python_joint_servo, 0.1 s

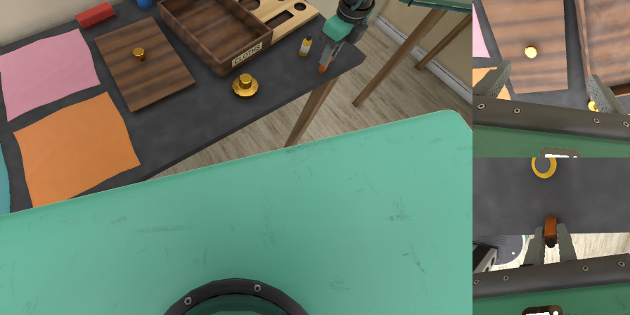R joints 103 70 -110 117 -90 81 -159, 492 -370 49, 0 1 -100, 43 -90 -1, 18. L joints 102 19 -90 71 99 -97 53, 688 80 208, 0 0 -100, 0 -100 0, 110. Torso joints 527. Base. Head -14 69. Camera 109 -15 492, 35 -9 -93, -25 -97 0
right.servo_j([1.796, 1.229, -1.914, 2.047, -1.562, 1.409, -2.780])
right.gripper.move(0.018)
left.servo_j([1.782, 0.330, -1.571, 1.240, 1.736, -1.699, 0.921])
left.gripper.move(0.110)
torso.move(0.527)
base.move(0.000, 0.000, 0.000)
head.move(-0.250, 1.201)

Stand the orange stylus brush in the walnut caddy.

right.servo_j([1.796, 1.233, -1.914, 2.052, -1.567, 1.408, -2.779])
right.gripper.move(0.016)
